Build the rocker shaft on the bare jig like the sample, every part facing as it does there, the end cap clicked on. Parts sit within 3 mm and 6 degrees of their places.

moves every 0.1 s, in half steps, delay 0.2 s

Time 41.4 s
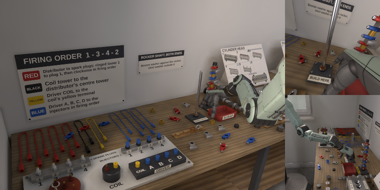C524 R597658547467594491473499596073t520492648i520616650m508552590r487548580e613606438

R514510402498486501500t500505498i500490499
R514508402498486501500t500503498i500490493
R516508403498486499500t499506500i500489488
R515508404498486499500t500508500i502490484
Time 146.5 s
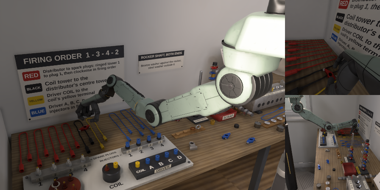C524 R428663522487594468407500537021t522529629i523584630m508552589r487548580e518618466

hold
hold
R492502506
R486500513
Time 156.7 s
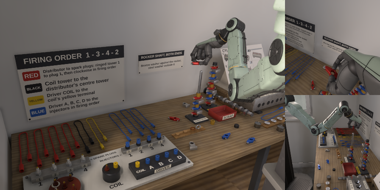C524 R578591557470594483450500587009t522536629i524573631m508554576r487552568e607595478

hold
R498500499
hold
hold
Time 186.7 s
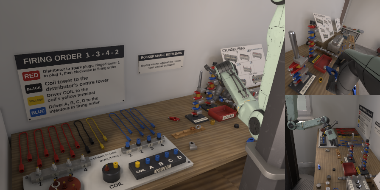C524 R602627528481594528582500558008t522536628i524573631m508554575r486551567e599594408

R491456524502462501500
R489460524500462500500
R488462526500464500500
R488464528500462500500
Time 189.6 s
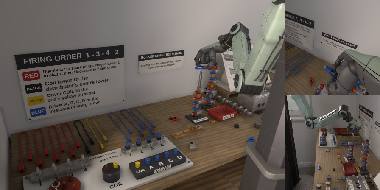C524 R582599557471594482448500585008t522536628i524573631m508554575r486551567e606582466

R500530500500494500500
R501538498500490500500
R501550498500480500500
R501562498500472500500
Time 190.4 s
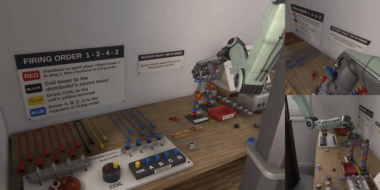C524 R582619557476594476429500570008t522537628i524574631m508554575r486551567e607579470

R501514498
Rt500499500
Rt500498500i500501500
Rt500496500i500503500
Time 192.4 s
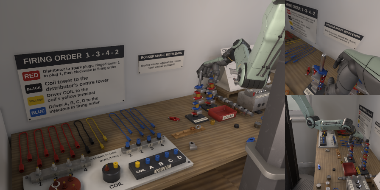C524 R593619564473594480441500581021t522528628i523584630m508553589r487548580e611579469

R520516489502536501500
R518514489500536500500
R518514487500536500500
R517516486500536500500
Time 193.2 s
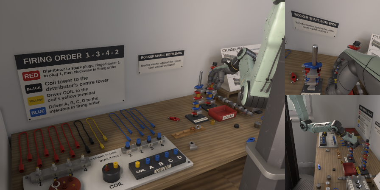C524 R601626560466594498494500600021t522528628i523584630m508553589r487548580e606589448

R509522482501536498500
R508522481500534500500
R506524479500536500500
R506526479500536500500
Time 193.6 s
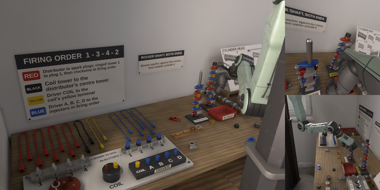C524 R604631556466594507522500598021t522528628i523584630m508553589r487548580e602592438

R504526478500536500500
R502526478500536500500
R500528477501536498500
R500530477501536498500
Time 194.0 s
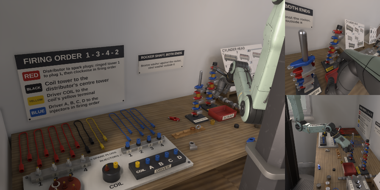C524 R605636552469594516548500588021t522528628i523584630m508553589r487548580e600594428

R500530477500536500500
R499530477500536500500
R497530476500536500500
R497534474500536500500
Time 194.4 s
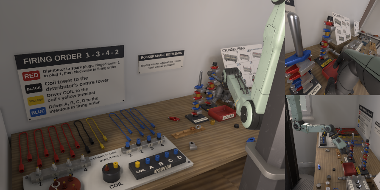C524 R606643547476594524570500571021t522528628i523584630m508553589r487548580e598594422

R497534474500536500500
R495534474500536500500
R493534473498538501500
R493534473498538501500
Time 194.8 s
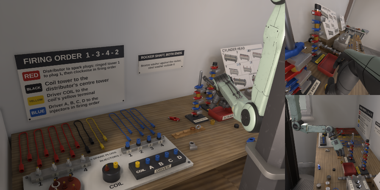C524 R605650542483594531587499549021t522528628i523584630m508553589r487548580e598594420

R493534473500536500500
R493534475500534500500
R492530477500530500500
R494520484498522499500
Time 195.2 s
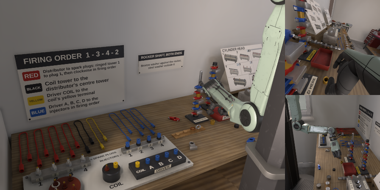C524 R604658536492594534597500523021t522528628i523584630m508553589r487548580e597594422

R497514489498514499500
R499506496499508502500
R501502498
hold
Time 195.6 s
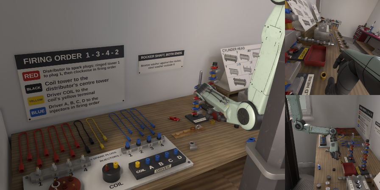C524 R604662532498594535600499508021t522528628i523584630m508553589r487548580e596594424

hold
hold
Rt505503501i500504502m500500502
Rt531518503i499525509m499499518r500499508
Rt553541495i503557505m497535554r498510540
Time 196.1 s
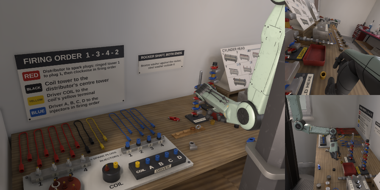C524 R604662532497594534600500507021t523529629i522585631m508553590r487548580e596594424

Rt554561478i505574488m497597551r494560563
Rt527570463i512559478m499621516r491612537
Rt496559463i510526485m501591483r493613495
Rt483536476i507510491
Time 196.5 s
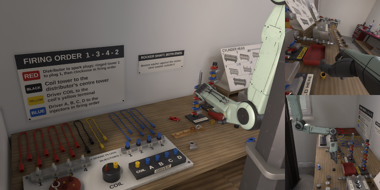C524 R604662532497594534600500507043t586588612i528661626m505639649r481604645e596594424

Rt486514492i501499501m500508493
Rt496494506i493475520m499475515r500495504
Rt495475515i488435534m499418518r503441525
Rt484459515i491403526m501385479r507391502
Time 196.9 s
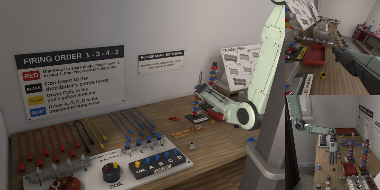C524 R604662532497594534600500507026t570622591i532663625m506671633r478670620e596594424

Rt468448504i497415508m503408447r508393456
Rt465455494i500454498m502458451r506438442
Rt475470494
Rt488487497i499500500m501498492
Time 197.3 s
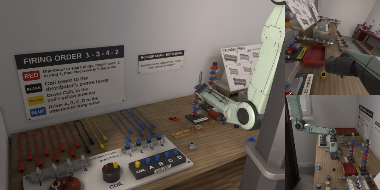C524 R604662532497594534600500507000t542568603i523563650m507554599r486550596e596594424

Rt494497494i500498499m500500494r500500493
R500486506502496499500t497497497m500500495
R497460516508492500500t498498497i501495499
R497434526516488503500i501495499
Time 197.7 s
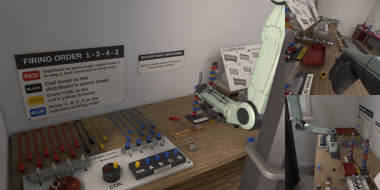C524 R604661533497594535600500509000t528554597i523561650m508552591r487548581e596594424

R496416534520486502500i501495499r500500499
R495406538524484503500i500499500
R495402540524482505500
R495406538524482505500
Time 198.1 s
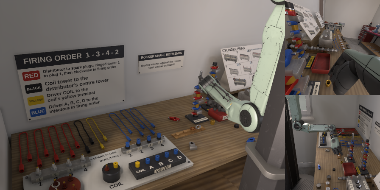C524 R602643541491588548598500519000t527553596i523557649m508552590r487548580e597594420

R496412536522484504500
R497428530517486505500
R498448522513490504500
R499472512508494502500
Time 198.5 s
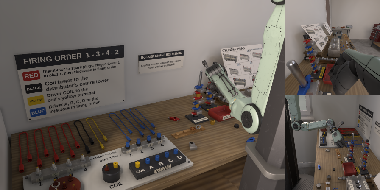C524 R601624549481579558595500531000t527553596i523558649m508552590r487548580e598595419

R501490504504498501500
R500498500
hold
hold
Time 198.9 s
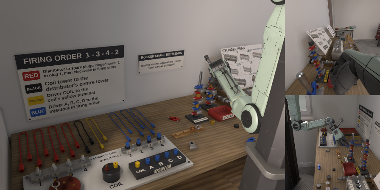C524 R601620551479577561594500533000t527553596i523558649m508552590r487548580e598595419

hold
R485514508
R471526514
R466530517
R467526513
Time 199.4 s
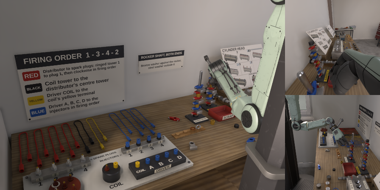C524 R599622552479577561594500533000t527553596i523558649m508552590r487548580e597594420

R478516504
R489508495
R497502489
R497500489
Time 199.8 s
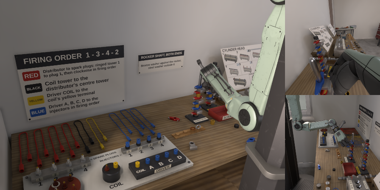C524 R593626554479577561594499533000t527553596i523558649m508552590r487548580e597594422

R498500493
hold
R505496504
R515490506
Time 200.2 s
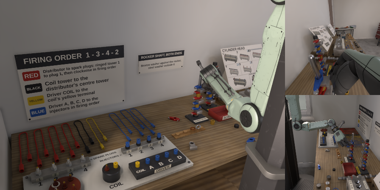C524 R592627552479576561594500533000t527553596i523558649m508552590r487548580e597594421

R523482499
R531474488
R532472484
R527478485
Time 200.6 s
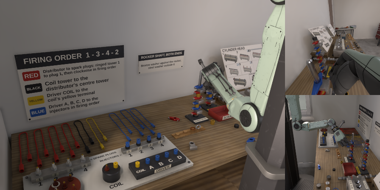C524 R596624552479577561594500533000t527553596i523558649m508552590r487548580e597594420

R515488492
hold
hold
hold
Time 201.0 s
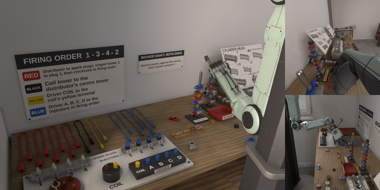C524 R601620549479576561594500533000t527553596i523558649m508552590r487548580e598595418

hold
hold
R500484500
R500472500
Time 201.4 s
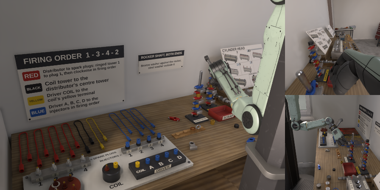C524 R601620549479577561594500533000t527553596i523558649m508552590r487548580e598595418

R500480500
hold
hold
hold
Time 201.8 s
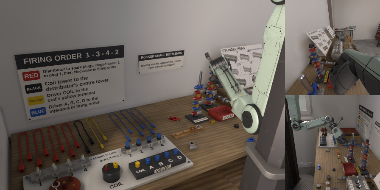C524 R601616549479577561594500533000t527553596i523558649m508552590r487548580e598595418

Rt500500502i500504501
Rt499498521i499513503
Rt496478546i497537505
Rt493451549i496560500
Rt494439530i498551498
Rt496454508
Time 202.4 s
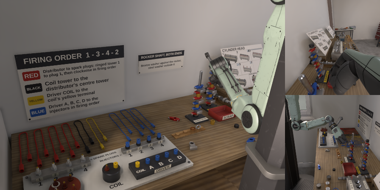C524 R601616549479577561594500533003t525544630i521579654m508552590r487548580e598595418

Rt499480498i500513496
Rt500493498
Rt500497499
hold
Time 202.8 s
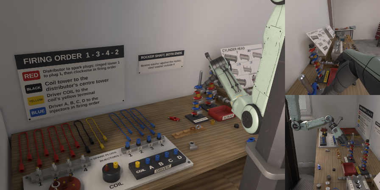C524 R601616549479577561594500533077t520490648i520620650m508552590r487548580e598595418

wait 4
Rt500508501i500499500
Rt500511501i500495500
Rt500513501i500493500
Rt500512500i500495498
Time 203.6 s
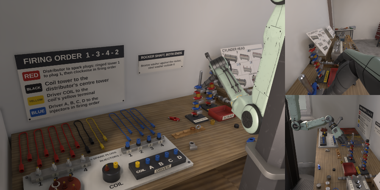C524 R601616549479577561594500533074t520491648i520616651m508552590r487548580e598595418

Rt500511500
Rt500510499i500496499
Rt500510494i499494500
Rt501511486i500491496
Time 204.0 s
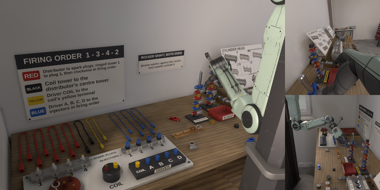C524 R601616549479577561594500533055t520506649i520609650m508552590r487548580e598595418

Rt502510482i500490490
Rt501506487i501490485
Rt501506493i502491485
Rt500507497i502491490
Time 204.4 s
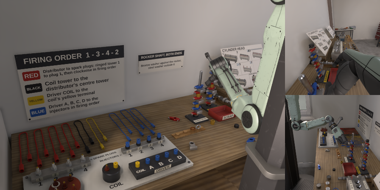C524 R601616549479577561594500533035t522521633i520596643m508552590r487548580e598595418

Ri501496496
Rt500501500i500497499
Ri500497500
Rt501500500
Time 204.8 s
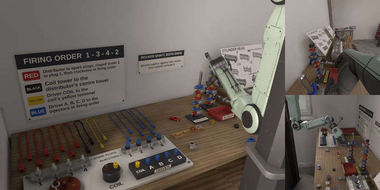C524 R601616549479577561594500533023t522527628i522587631m508552590r487548580e598595418

Rm500500499
Rt500504499i500497499m500500497r500500498
Rt500502500i500499500m501500500r500501500
Ri500498499m501500500r500500499
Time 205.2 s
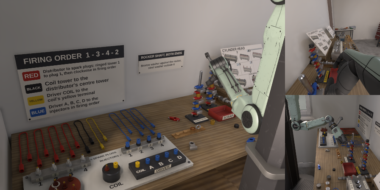C524 R601616549479577561594500533021t523528628i523584630m508552589r487548579e598595418

Ri500501500m500500501r500500501
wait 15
R501510496498502499500
R501532488492506498500
R502554480488508497500
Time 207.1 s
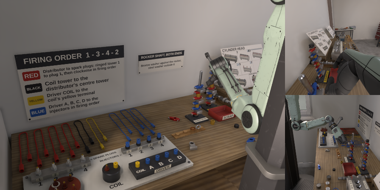C524 R601616549479577561594500533020t522529629i523584630m508552589r487548579e598595418

R503572476485512496500
R504582472483514495500
R503586470480514496500
R503586470480514496500
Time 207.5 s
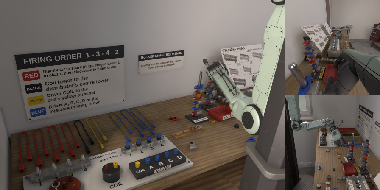C524 R601630544486583554597500526020t522529629i523584630m508552589r487548579e598595418

R505584470480514496500
R505584470480514496500
R503576474482514497500
R504562478486510498500
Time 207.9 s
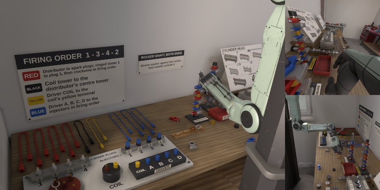C524 R603649537493590543599500515020t522529629i523584630m508552589r487548579e597594421

R503542484490506499500
R501524490494504500500
hold
R500502500
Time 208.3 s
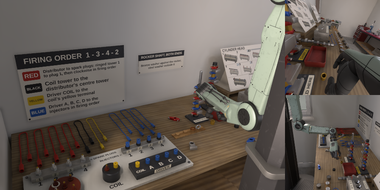C524 R604661533498594535600499508020t522529629i523584630m508552589r487548579e596594424

hold
hold
hold
R500514515
R498530529
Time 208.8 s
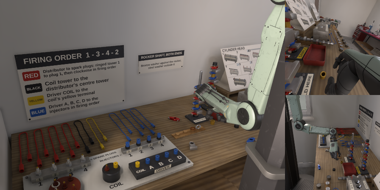C524 R604662532498594534600500508020t522529629i523584630m508552589r487548579e596594424

R497538532
R497536530t500502500i500499500
R498532520t500505500i501495500
R499526512
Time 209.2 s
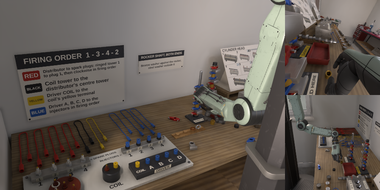C524 R603670539498594534600500508019t522529629i523584630m508552589r487548579e594593433

R500514506i501496500
Ri500496500
Rt500501500i500496500
Rt500502500i500496500
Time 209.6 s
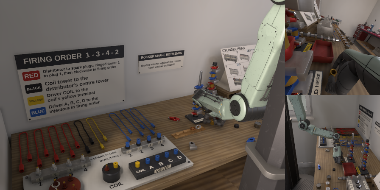C524 R603673541498594534600500508012t522534629i524578630m508552589r487548579e593593436

Rt500503500i500496500
Rt500503500i501496500
Rt500500499i500499499
Rt500503498i500497498m500500498r500500498
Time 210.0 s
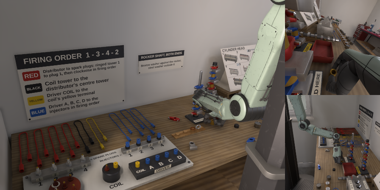C524 R603673541498594535600500508008t522536629i524574631m508552589r487548579e593593436

R500498500t501506497i501495497m500500496r500500496
R500474500i501494498
R500448500500496500500t500506498i501493498m500500496r500500496
R499426502500488500500t500506498m500500496r500500497
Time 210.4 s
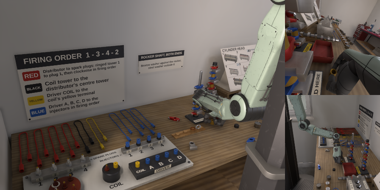C524 R603671541497594535600500508007t523537628i524574630m508552586r487549576e593593435

R499412504500480500500t500507498i501493497m500500496r500500497
R497404503500474500500m500500496r500501497
R498398506500470500500m500500496r500501497
R498396506500466500500
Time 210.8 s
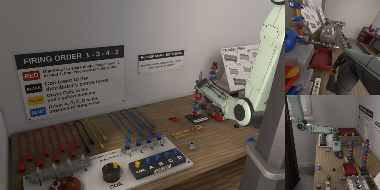C524 R602652541493594534598500522007t522537628i524574630m508552581r487549572e596594427

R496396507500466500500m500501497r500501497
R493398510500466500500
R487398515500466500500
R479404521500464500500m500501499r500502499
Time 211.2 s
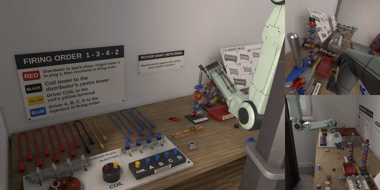C524 R601629543484594530589500546007t522537628i524574630m508553577r487550569e597594424

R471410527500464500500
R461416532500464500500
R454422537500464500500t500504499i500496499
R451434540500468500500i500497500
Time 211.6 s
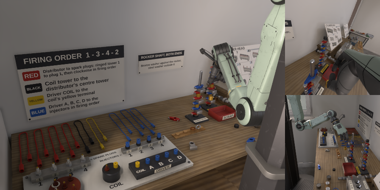C524 R594609548477594525573500568000t523543626i525567627m508554576r487552568e596593432

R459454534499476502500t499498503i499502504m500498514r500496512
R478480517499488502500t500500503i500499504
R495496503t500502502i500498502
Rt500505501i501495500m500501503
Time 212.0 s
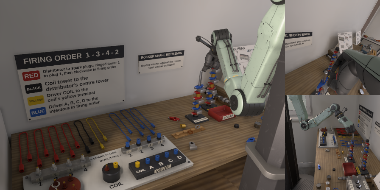C524 R586599554473594520560500580000t522543628i525567631m508552587r487548577e595591443

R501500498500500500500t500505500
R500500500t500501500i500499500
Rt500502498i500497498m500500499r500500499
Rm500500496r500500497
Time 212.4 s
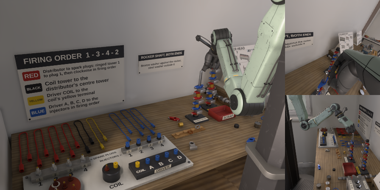C524 R586599554473594520560500580000t522547629i525563631m508552590r487548580e595591443

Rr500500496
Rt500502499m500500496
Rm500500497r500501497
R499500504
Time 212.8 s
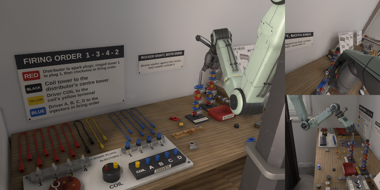C524 R586599554473594520560500580000t522547628i525563630m508553586r487548576e595591443

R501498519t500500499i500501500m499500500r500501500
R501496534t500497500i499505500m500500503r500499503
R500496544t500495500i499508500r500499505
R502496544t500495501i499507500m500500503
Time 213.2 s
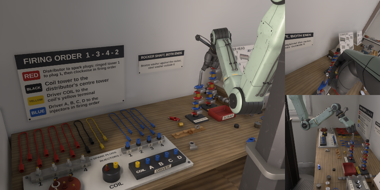C524 R586598558473594520560500580000t522546628i525564630m508553585r487549575e595590446

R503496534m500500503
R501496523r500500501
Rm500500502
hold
